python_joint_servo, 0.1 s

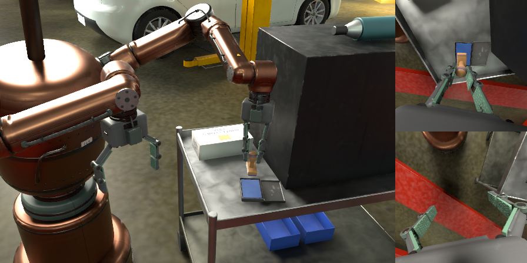R joints 108 37 -61 81 -84 105 -111, 595 23 224, 0 0 -100, 0 100 0, 138. L joints -45 129 55 96 121 -66 -33, 644 440 144, 10 -15 -98, 84 55 0, 28. Torso joints 169. Camera 1259 -316 775, -66 56 -49, 65 76 0
right.servo_j([1.883, 0.647, -1.070, 1.414, -1.472, 1.828, -1.943])
right.gripper.move(0.138)
left.servo_j([-0.788, 2.253, 0.957, 1.683, 2.111, -1.155, -0.581])
left.gripper.move(0.028)
torso.move(0.169)

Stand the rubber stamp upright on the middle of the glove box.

left.servo_j([-0.690, 2.140, 0.958, 1.762, 2.081, -1.260, -0.557])
left.gripper.move(0.000)
